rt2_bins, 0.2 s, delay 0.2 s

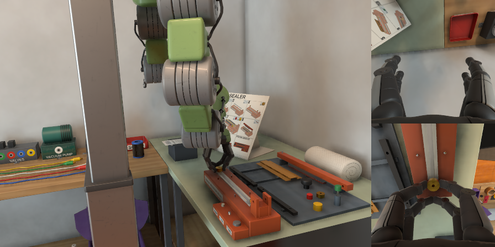R 262 153 68, 0 0 -100, -100 7 0, 16, tips 18 -15 145, 18 17 146, -18 4 141, -18 -5 141. L 184 770 329, 5 25 -97, -99 12 -2, 126, tips 18 74 147, 18 -74 147, -18 -74 147, -18 74 147. Base. Camera -116 -852 472, 25 94 -22, 96 -27 -6

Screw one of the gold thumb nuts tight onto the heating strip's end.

0 130 128 129 128 128 105 253 128 128 128 128 129 128 128 128 128 128 128 128 128 128 128 128 128 128 0 128 128 128 128 128 128 128 128 128 128 128 128 128 128 128
